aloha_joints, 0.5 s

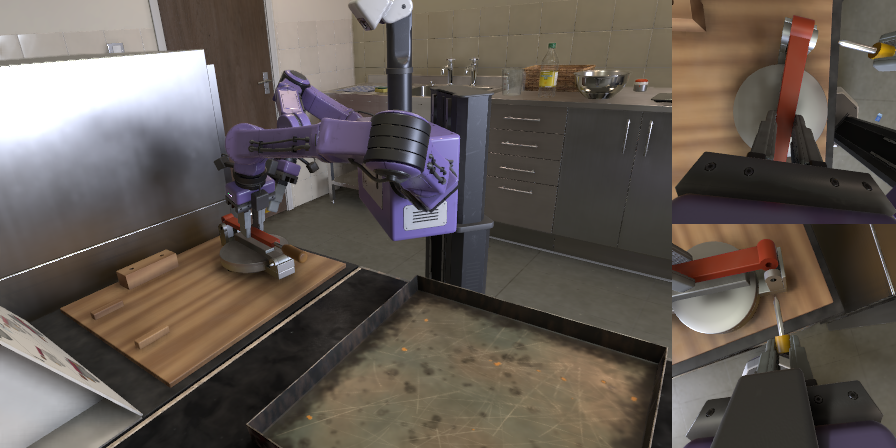R joints 128 34 74 130 -68 -74 88, 401 -10 82, 42 24 -88, 50 -87 0, 18. L joints 141 52 52 117 102 79 -31, 450 152 93, 10 -27 -96, -87 -50 6, 23. Torso joints 595. Base. Camera 422 1120 489, -15 -91 -39, -98 19 -6
[2.467, 0.902, 0.907, 2.039, 1.782, 1.370, -0.535, 0.24, 2.238, 0.598, 1.292, 2.272, -1.184, -1.295, 1.542, 0.19, 0.595, 0.000, 0.000, 0.000]

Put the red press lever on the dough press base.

[2.466, 0.902, 0.888, 2.097, 1.719, 1.303, -0.455, 0.00, 2.239, 0.598, 1.292, 2.273, -1.185, -1.295, 1.543, 0.00, 0.595, 0.000, 0.000, 0.000]
